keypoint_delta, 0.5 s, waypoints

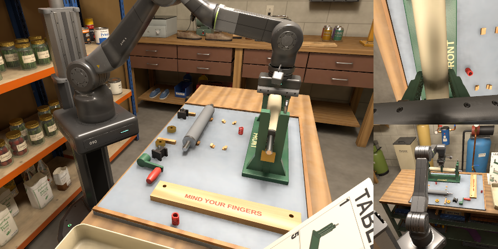R 258 341 701, 0 100 4, -95 -1 32, 44. Base. Camera 468, -1 47 88, 100 1 0

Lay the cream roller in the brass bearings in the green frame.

R500511502489500495507501489 B500500500
